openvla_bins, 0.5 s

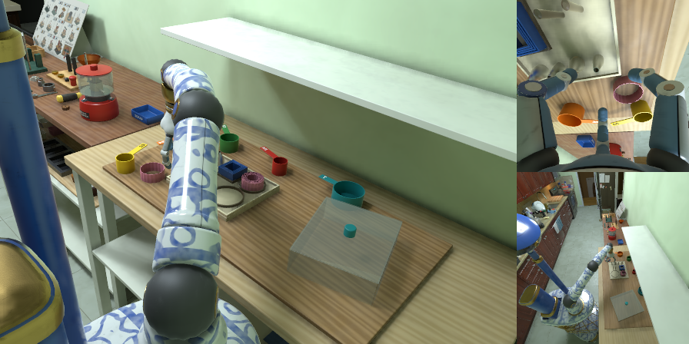R -227 -49 1243, -8 79 61, -99 -1 -11, 84, tips 0 -50 147, 43 25 147, -43 25 146. Base. Camera 1585, 6 -85 -52

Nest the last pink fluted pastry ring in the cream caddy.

70 139 144 130 99 105 151 128 128 128 128 128 128 128 128 128 128 128 128
